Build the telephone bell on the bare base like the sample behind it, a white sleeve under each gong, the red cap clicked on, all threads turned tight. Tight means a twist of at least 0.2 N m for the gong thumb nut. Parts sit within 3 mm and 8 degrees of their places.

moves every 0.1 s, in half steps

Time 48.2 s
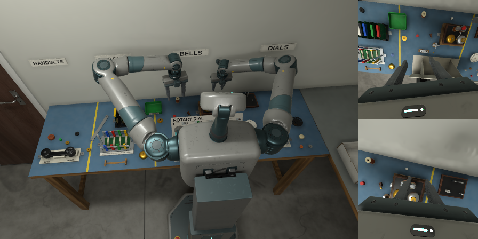C555 R554820534496596527599500515047e627722479 L487782479500600500595500532076e408701449

R358498509514494504500 L427598431500486500500
R358498509514494504500 L427596431500486500500
R358502509514494502500 L428598432500486500500e437558450
R358506509514494502500 L428598432498486501500e442560449
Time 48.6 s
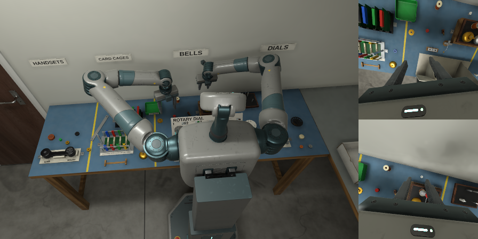C555 R530820536494594533598500518047e608725484 L474799468500600500592500540076e396711441

R360514507515494503500 L430600435498486501500e442562447
R363524508514494504500 L430600435498486501500e444568443
R368536508514496504500 L434602437500486500500e446566439
R374550509514496504500 L436604439500486500500
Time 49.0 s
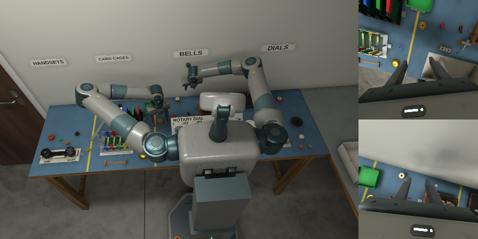C555 R507824538492591540598500521047e588730485 L462816458500600499588500547076e386722432

R390566506514496504500 L442604444500486500500
R413580506512494503500 L449602449501488502500
R441584504511494504500 L460592460501490502500
R468580502510496502500 L471580470501492502500
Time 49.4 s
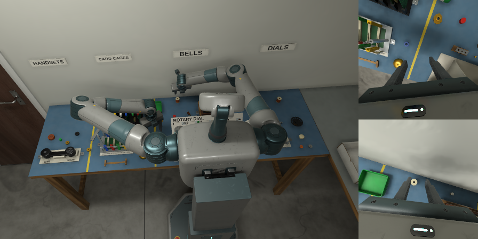C555 R490836540489588545597499524047e571741483 L453833450500600500584500554076e380732423

R487564500 L484562480500492500500
R499548498504498502500 L493544488e500520497
R502528499 L498526494
hold
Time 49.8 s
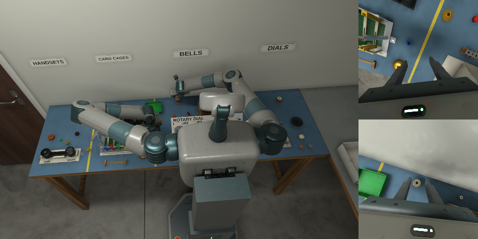C555 R488845540488587548597500525047e568748481 L450842448500600500583500556076e379737421

hold
hold
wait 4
R506498498 L505496496
R507498497
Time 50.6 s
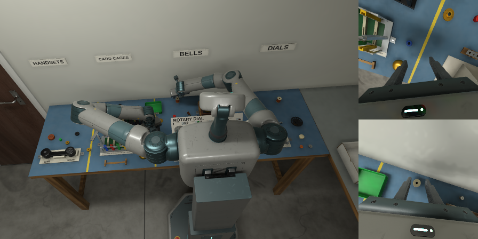C555 R488846540488587548597500525047e568748481 L450843448500600500583500557076e380737421

L506496498
hold
hold
hold
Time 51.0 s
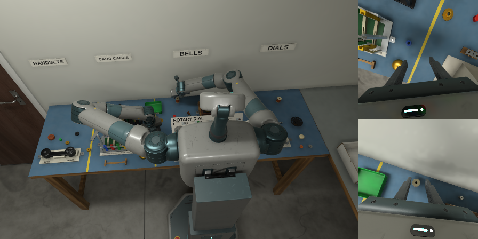C555 R489846540488587548597500525047e569748481 L451843448500600500583500556076e380737421

R497518500
R494538499
R493556498
R497556497
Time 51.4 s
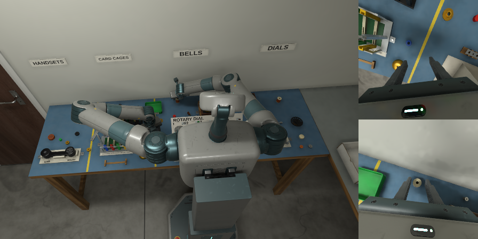C555 R488852540488587548597500525047e567752479 L451843448500600500583500556076e380737421

R500540497
R503520497
hold
R502500496501500502460
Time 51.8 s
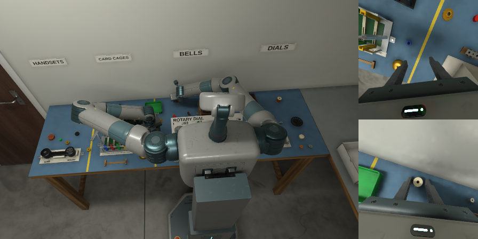C555 R488857540488587548597500525047e565756478 L451843448500600500583500556076e380737421

R502498496500500500460
R502498499500500500460
hold
hold
hold
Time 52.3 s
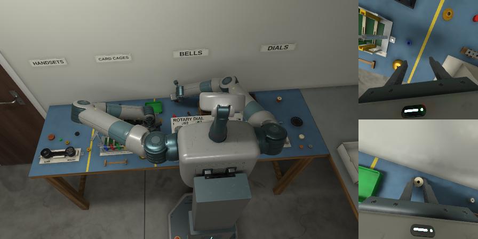C555 R488857540488587548597500525029e565756478 L451843448500600500583500556076e380737421

R503476497500502500500 L491496482497500500500
R505450496500506500500 L476494463495500497500
R510412497500514500500 L456490435488500492500
R518384493500522500500 L442488415484500490500e446498382
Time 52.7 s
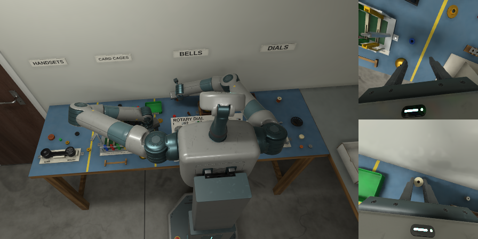C555 R488851540489587548598500522029e566752479 L447842443502600497583500556076e376736415

R532366492500528500500 L436492408483500488500
R548364490500530500500 L439502411483500488500
R573374485500532500500 L453518432485500491500
R594390483500532500500e562412517 L471532454489500493500
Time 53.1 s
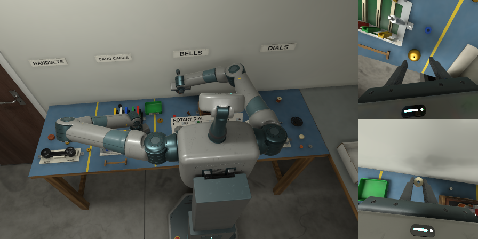C555 R494829539497587550600500506029e572737483 L436842429509599487583500556076e369736395

R616414479500532500500 L487534477492500496500
R632436476499532498500 L497528490
R642460473499532498500
R648476471499534498500 L502506496
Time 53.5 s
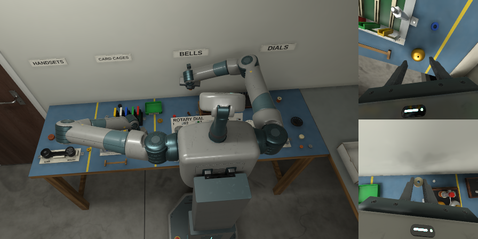C555 R514817536505587550599500488029e587725485 L435848427511598484583500556076e369738394

R651488471499534498500
R652494475499534498500
R654498484499532498500
R655500491500532500500
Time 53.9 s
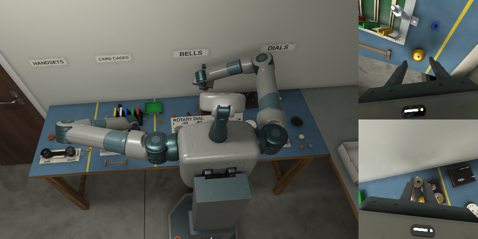C555 R535816532514587548596500472029e605722484 L435848426511598484583500556076e369738394

R655502499500532500500
R652500504500532500500 L502498499
R651498512499532498500
R649498519499532498500e582494475
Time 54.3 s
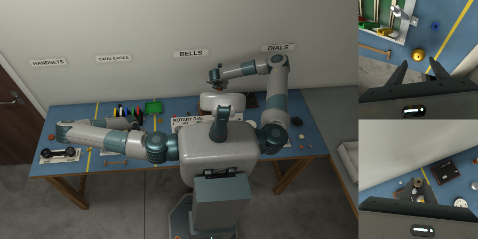C555 R560816532522587545590500455029e622722481 L435848426511598484583500556076e369738394

R648498528500532500500
R646498532500532500500
R645502537500532500500
R642506540502532499500
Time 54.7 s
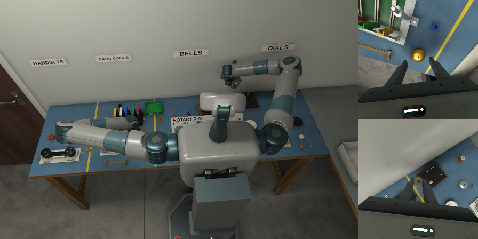C555 R584816537530587539580500440029e635722476 L434848426511598484583500556076e369738394

R641516541502532499500
R635528540502532499500
R620546535502530499500
R599564528500528500500e504542499
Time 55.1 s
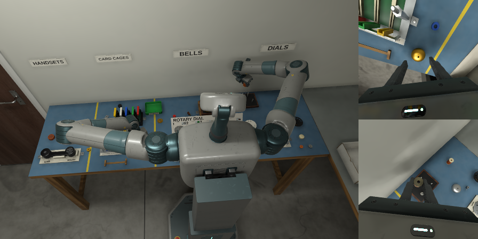C555 R609821544537587532566500425029e643726472 L435848426511598484583500556076e369738394

R568572517502522499500
R540570509502516499500
R517554502502510499500
R506536498
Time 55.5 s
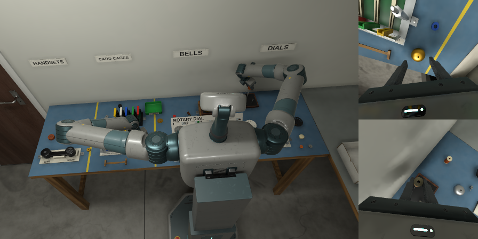C555 R618832547541587528557499418029e642733473 L435848427511598484583500556076e369738394

R500518497
hold
hold
hold
hold
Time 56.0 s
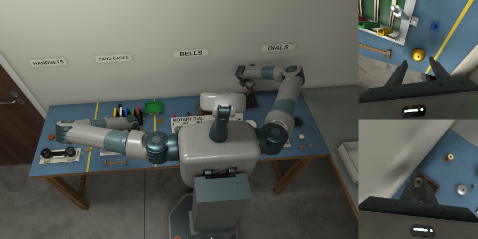C555 R618835547542587528556500417029e641734473 L435848426511598484583500556076e369738394

hold
hold
R500498497 L500498497
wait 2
R497508497 L500518500
R497518497 L500540503
R497526497 L501556502
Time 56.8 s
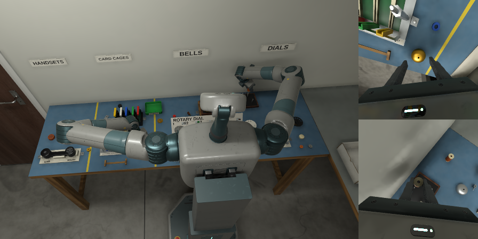C555 R618836547541587528556500417029e640735474 L434850427511598484582500557076e369739395

R500528497 L503558503e510534525
R500522497 L503542500e506532511
R502516496 L502522499e504520505
Le501508502
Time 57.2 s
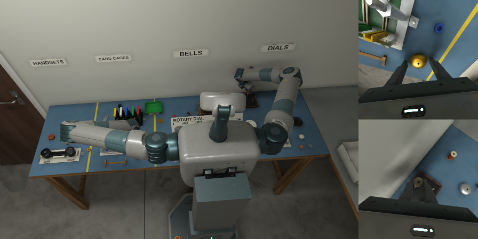C555 R618841547542587528556500417029e639738474 L434858427511598483583501556076e370744397

hold
R502500499
hold
hold
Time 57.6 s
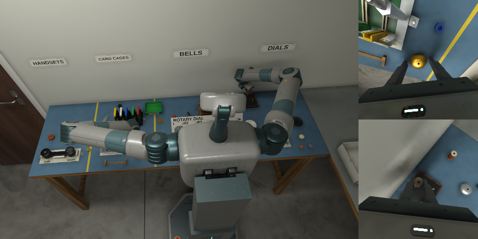C555 R618841547542587528556500417029e639738474 L434858427511598484583500556076e370744397

hold
L500498497500500500460
L502498496500500500460
L502498499501500502460
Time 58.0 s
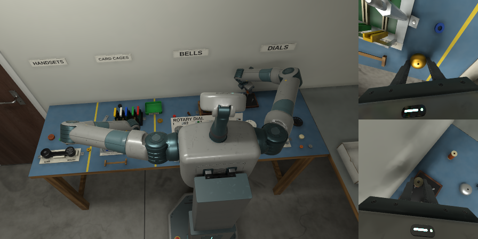C555 R618841547541587528556500417029e639738474 L434859427511598484583500556057e370744397

L502498499501500502490
L502498499500500500490
L502498499500500500490
hold
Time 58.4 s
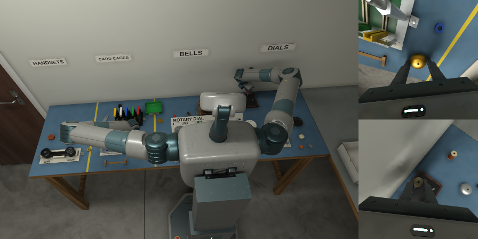C555 R618841547541587528556500417029e639738474 L434859427510598484583500556057e370744397

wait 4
R503500497
R503502497
R503506497
R500506497
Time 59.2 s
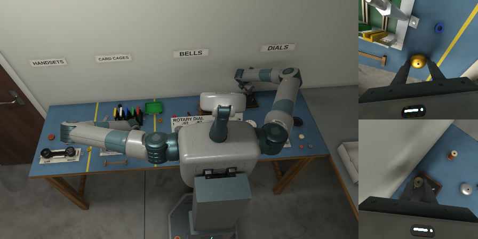C555 R618842547542587528556500417029e639738474 L434858427510598484582501557057e370744397

R500506497
R500504497
hold
hold
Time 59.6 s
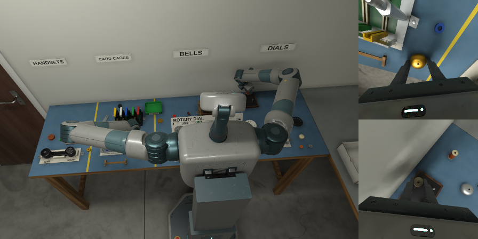C555 R618843547542587528556500417029e639739474 L434858427510598484583501557057e370744397

hold
R500514497
R500532497
R500546497
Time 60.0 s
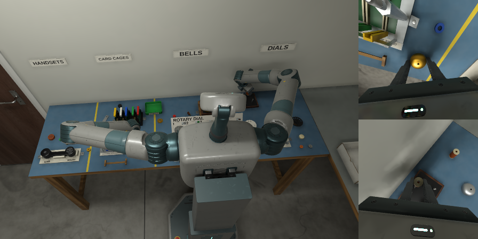C555 R618846547542586528556500417029e638741474 L434858427510598484582501557057e370744397

R500548497
R502534496
R500518497
hold
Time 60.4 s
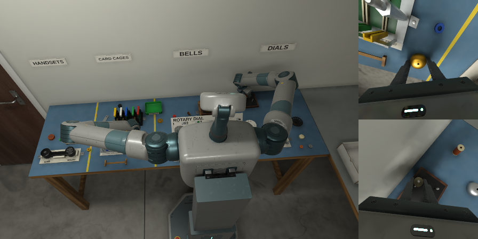C555 R618852547542587528556500417029e636745474 L434858427510598484582501557057e370744397

hold
hold
R500500497500500500511
hold
hold
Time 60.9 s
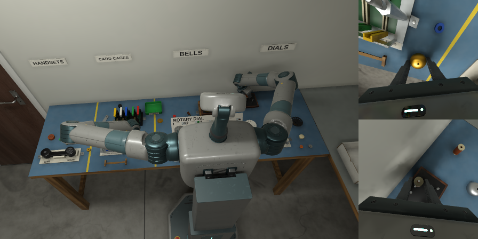C555 R618852547541587528556500417040e636745475 L434858427510598484582501557057e370744397

hold
R503486497 L503488500500498500500
R503464497 L505470503500494500500
R502430499 L518452519502486499500
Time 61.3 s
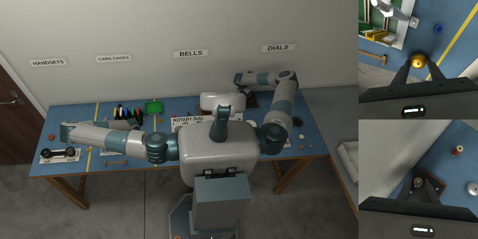C555 R618849547542586528556500417040e637744474 L435856428511598484581500558057e370743397

R502398499 L539440543502474499500
R522388495 L557438567500462500500e517490556
R554404490 L570440585500456500500e525490580
R593438485498500501508 L577444592500454500500
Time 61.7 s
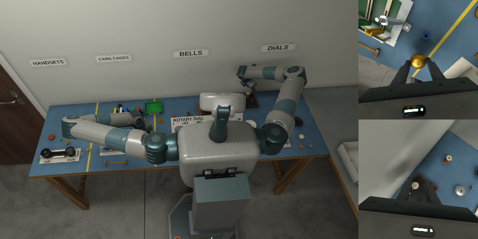C555 R622833546542586528557500418040e643734472 L443847439514598487568500574057e372741403

R620474480e576476457 L580446597500452500500
R638498477 L580448597500452500500e539494590
R643512477 L579450598500452500500e545496592
R644520475 L578452597502452499500e550490591
